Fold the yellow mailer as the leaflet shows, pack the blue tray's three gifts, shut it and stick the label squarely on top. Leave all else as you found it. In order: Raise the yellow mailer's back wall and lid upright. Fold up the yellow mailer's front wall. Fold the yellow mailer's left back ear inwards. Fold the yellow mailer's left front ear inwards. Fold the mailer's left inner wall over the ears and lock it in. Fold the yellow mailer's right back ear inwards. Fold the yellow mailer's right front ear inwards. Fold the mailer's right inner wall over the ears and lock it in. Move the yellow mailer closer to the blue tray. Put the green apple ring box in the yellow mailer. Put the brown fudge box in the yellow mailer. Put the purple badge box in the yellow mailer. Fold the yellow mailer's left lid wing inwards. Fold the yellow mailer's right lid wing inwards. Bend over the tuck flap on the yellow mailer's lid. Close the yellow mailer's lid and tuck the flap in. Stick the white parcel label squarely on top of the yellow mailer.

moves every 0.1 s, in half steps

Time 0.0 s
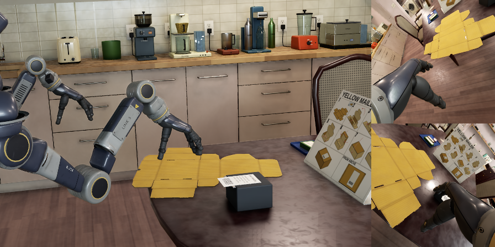C514 R493618627500600500592500540096t515488623i521606624m504606625r487607622l472604602e432622575 L398605701500600500408500460096t515512623i521394624m504394625r487393622l472396602e330616682

R499498498 L499498498
hold
L499502498
L495508496499498502500
L493514496497498503500
L490520497494498505500
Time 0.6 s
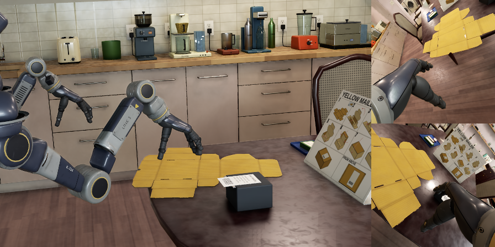C514 R493618627500600500592500540096t515488623i521606624m504606625r487607622l472604602e432622575 L397608701498600498409497459096t515512623i521394624m504394625r487393622l472396602e329616681

L487528496494496507500e485508487
L483534493491496508500e477506485
L482540491491496508500e478512481
L481546488490494507500e481516478
L479550486487494509500e480518475
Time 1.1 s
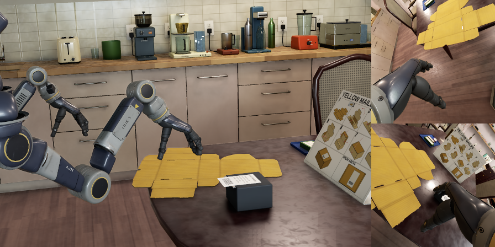C514 R493618627500600500592500540096t515488623i521606624m504606625r487607622l472604602e432622576 L392619698491599489411487456096t515512623i521394624m504394625r487393622l472396602e324620677

L476554483486494511500e479516473
L475558478485494510500e478518469
L474562474483494510500e477520464
L474566467482494511500e478520462
L474568461480496511500e479522458
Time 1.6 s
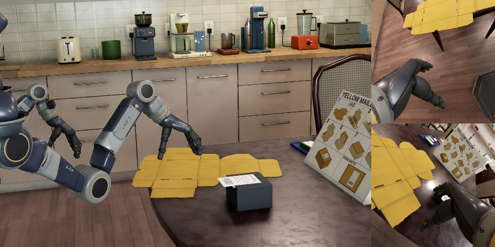C514 R493618627500600500592500540096t515488623i521606624m504606625r487607622l472604602e432622576 L386635692483595474415472454096t515512623i521394624m504394625r487393622l472396602e317625667

L476568453479496508500e480524455
L478568446479496508500e483524451
L482566439477496508500e486524448
L486562433476496505500e488524447
L492560427474496503500e493524446
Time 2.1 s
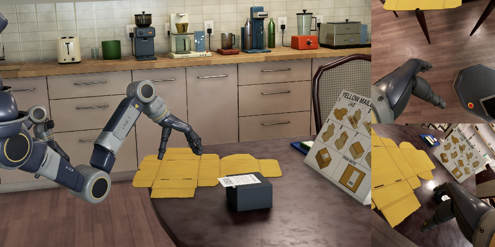C514 R493618627500600500592500540096t515488623i521606624m504606625r487607622l472604602e432622576 L380655674477584451420455460096t515512623i521394624m504394625r487393622l472396602e313632653

L500556421474498503500e498526443
L508550417475500501500e504526443
L514542415476500497500e509526442
L524534411474500495500e514526444
L533524409475502493500e520524445
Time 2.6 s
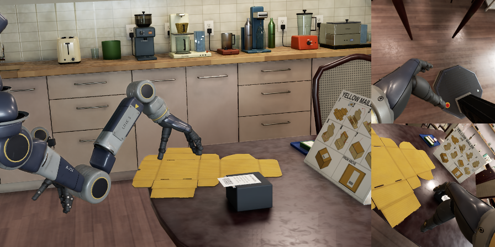C514 R493618627500600500592500540096t515488623i521606624m504606625r487607622l472604602e433622576 L384667650479570432419448472096t515512623i521394624m504394625r487393622l472396602e314639636

L543516410478504489500e526524445
L550506415481504486500e532526449
L555496418482504484500e539526453
L562486422482504482500e544524457
L567476428485506481500e549522462
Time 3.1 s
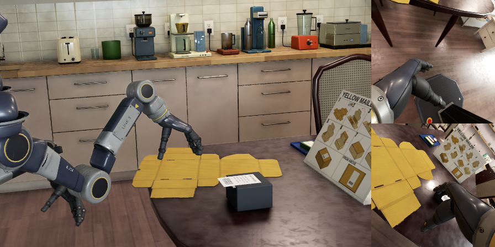C514 R493618627500600500592500540096t515488623i521606624m504606625r487607622l472604602e433622576 L400666628485559421412456485096t515512623i521394624m504394625r487393622l472396602e323646623

L568468437489506480500e553520469
L571460443492506479500e555518474
L570454452495506476500e558518481
L570450460499506475500e557516490
L566446467501506475500e559514498
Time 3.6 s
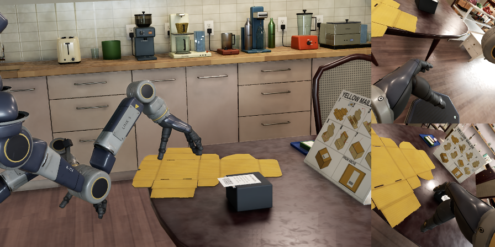C514 R493618627500600500592500540096t515488623i521606624m504606625r487607622l472604602e432622576 L419654614492557418403475492096t515512623i521394624m504394625r487393622l472396602e338651616

L562442474505508476500e558510507
L556442481509508478500e556508516
L550444485511508476500e552506521
L545448490515506477500e550506527
L539452495516506480500e546502534
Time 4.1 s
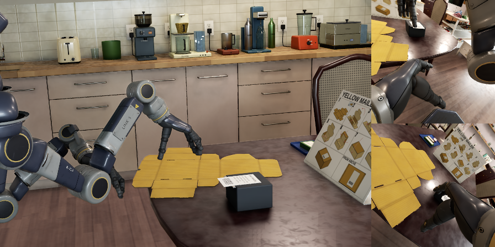C514 R493618627500600500592500540096t515488623i521606624m504606625r487607622l472604602e432622576 L433641610498565424400495498096t515512623i521394624m504394625r487393622l472396602e353653621

L533456501520506483500e542498543
L527462501521506485500e536496548
L520470504523506486500e529494550
L515476506524506488500e522492552
L510484509525506493500e517488555
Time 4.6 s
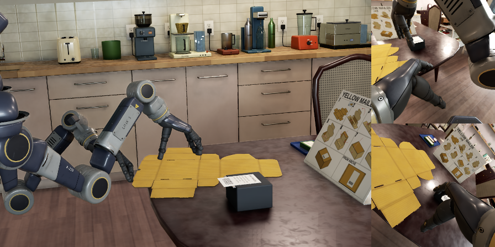C514 R493618627500600500592500540096t515488623i521606624m504606625r487607622l472604602e432622576 L441632613504579439400509504096t515512623i521394624m504394625r487393622l472396602e362652634

L507492512524504495500e510486557
L502500515524504497500e504486557
L497506516525504499500e500484556
L492512519527504501500e495482555
L490516520524504503500e489480553
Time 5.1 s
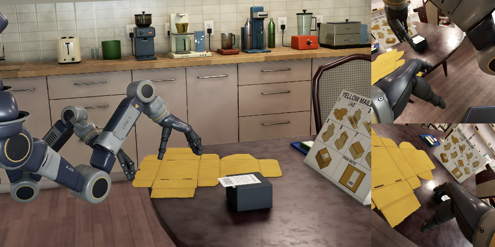C514 R493618627500600500592500540096t515488623i521606624m504606625r487607622l472604602e432622576 L441634619504592462401508511096t515512623i521394624m504394625r487393622l472396602e363648649

L486520521524502505500e485478552
L483526522523502507500e481478551
L481528524521502508500e478478546
L478528525520502510500e477476543
L474530524520502510500e476476539
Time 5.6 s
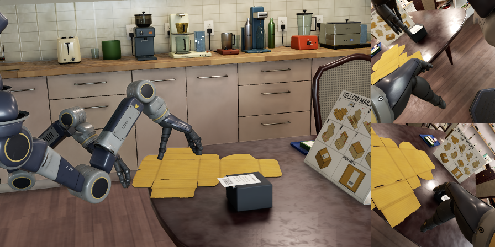C514 R493618627500600500592500540096t515488623i521606624m504606625r487607622l472604602e432621576 L435642627496598481401499514096t515512623i521394624m504394625r487393622l472396602e358642662

L472532523518502511500e473478536
L470530523516500511500e474478532
L471528521514500510500e473478528
L471528521511500512500e476478524
L472526519511500512500e477480520
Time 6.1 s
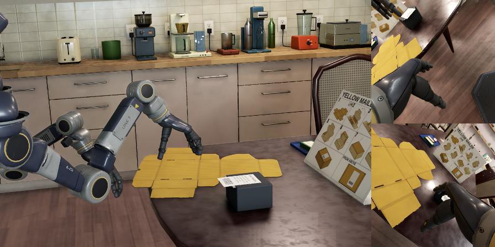C514 R493618627500600500592500540096t515488623i521606624m504606625r487607622l472604602e432622576 L428649633487599493402488513096t515512623i521394624m504394625r487393622l472396602e350636670

L472524517510500509500e478480519
L475520514508500509500e481484515
L476518512508500509500e486486513
L478516510506500508500e486488511
L483512508505500506500e487490509
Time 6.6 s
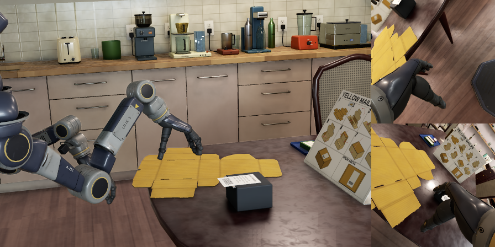C514 R493618627500600500592500540096t515488623i521606624m504606625r487607622l472604602e432622576 L421656638478598501403478512096t515512623i521394624m504394625r487393622l472396602e344632674

L486508506503500505500e492492506
L489506503503500503500e494494505
L494504500
L496502499
hold
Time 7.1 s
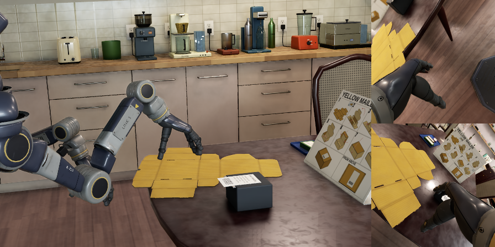C514 R493618627500600500592500540096t515488623i521606624m504606625r487607622l472604602e432622576 L419657639476597503404476512096t515512623i521394624m504394625r487393622l472396602e342630675

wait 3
L499498498
L499496496
hold
hold
L505462510500492487500
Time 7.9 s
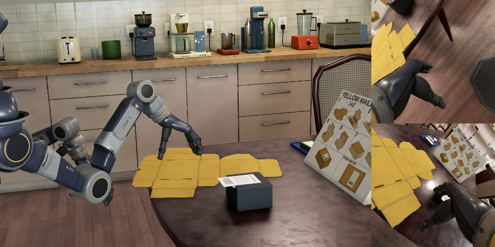C514 R493618627500600500592500540096t515488623i521606624m504606625r487607622l472604602e432622576 L419656639478597502403477511096t515512623i521394624m504394625r487393622l472396602e342630675

L512424522500484473500
L513408527499482466500
L513412527499482466500
L512426522500484473500
L510444517500488479500
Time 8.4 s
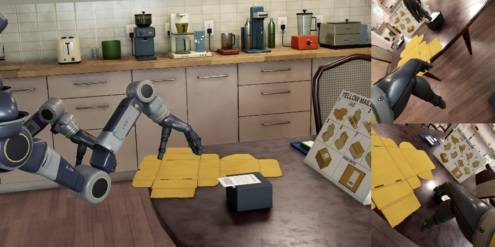C514 R493618627500600500592500540096t515488623i521606624m504606625r487607622l472604602e432622576 L424634646505600500400505495096t515512623i521394624m504394625r487393622l472396602e339630674

L506470508501494488500e496494505
hold
L499498498
hold
hold
B501504498
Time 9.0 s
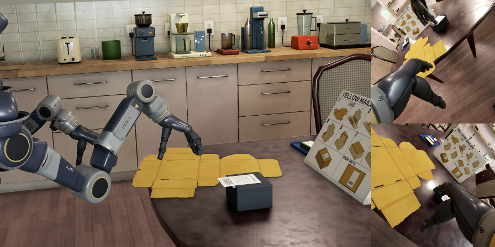C514 R493618627500600500592500540096t515488623i521606624m504606625r487607622l472604602e432622576 L424632647509600501401509494096t515512623i521394624m504394625r487393622l472396602e339629675

B504510495
B507517491
B510525488
B512532484
B514538481
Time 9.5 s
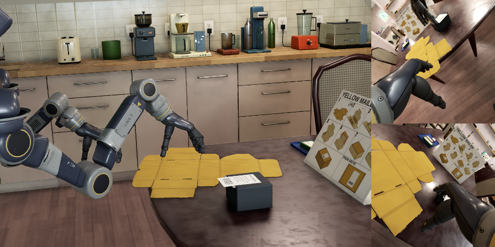C514 R495618635500600500593500535096t515488623i521606624m504606625r487607622l472604602e432622584 L428632657509600500400509498096t515512623i521394624m504394625r487393622l472396602e342629687

B517543478
B519548475
B521552472
B523556470
B524560469
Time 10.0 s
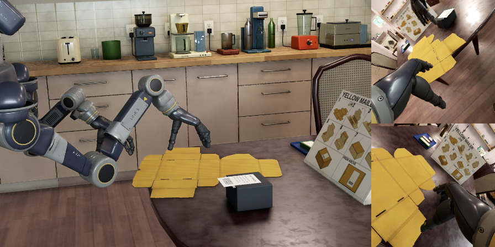C514 R501618651500600500597500526096t515488623i521606624m504606625r487607622l472604602e434622606 L437632680509600500401509508096t515512623i521394624m504394625r487393622l472396602e354629717

B525563468
B526565467
B527565466
B526565466
B526565466
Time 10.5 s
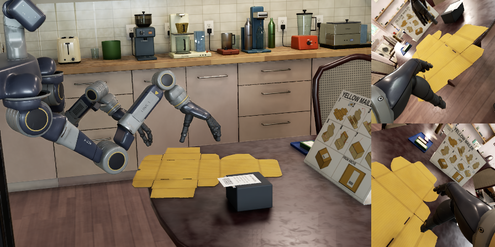C514 R511618670500600500599500513096t515488623i521606624m504606625r487607622l472604602e438622634 L451632708508600498403509521096t515512623i521394624m504394625r487393622l472396602e374629754

B526564467
B525562468
B523559470
B522555471
B521551473
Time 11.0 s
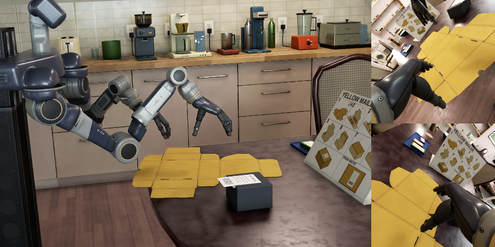C514 R522618687500600500600500501096t515488623i521606624m504606625r487607622l472604602e446622660 L467632731508600497406509532096t515512623i521394624m504394625r487393622l472396602e396629787

B519546476
B516541479
B513535482
B511529485
B508522489
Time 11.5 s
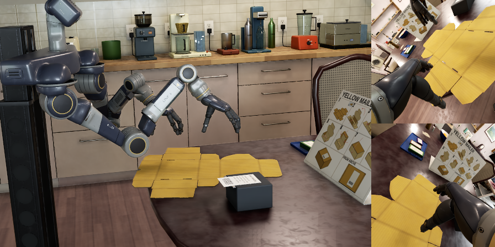C514 R530618696500600500600500494096t515488623i521606624m504606625r487607622l472604602e453622675 L478632744508600497408509539096t515512623i521394624m504394625r487393622l472396602e413629806

B506515492
B503508496
hold
hold
hold
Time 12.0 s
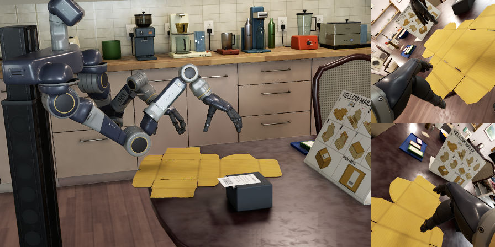C514 R531618697500600500600500493096t515488623i521606624m504606625r487607622l472604602e454622678 L480632745508600497409509540096t515512623i521394624m504394625r487393622l472396602e417629810

hold
hold
Lt505497501i500497499m500499500
Lt534476502i501487494m500492499r500497499
Lt556446489i503478488m500478495r499488496l498496497
